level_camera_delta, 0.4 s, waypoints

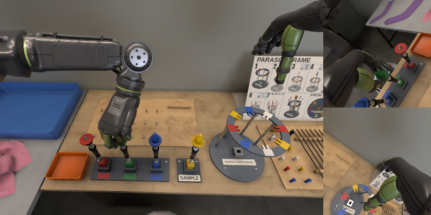R 251 208 322, 0 100 0, 0 0 100, 96, tips 15 -12 123, 21 106 124, 4 106 125, -13 107 122, -28 104 102. L -118 379 226, 0 100 0, 47 0 88, 18, tips 15 -29 125, 25 -63 126, 7 -62 125, -10 -40 58, -21 -40 53. Base. Head 0 49. Camera 619, 0 75 66, 100 0 0

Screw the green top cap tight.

R498500500500500500500 L498500501501500500513t500506500i499493500m500493500r500500503l500500504 B500500500
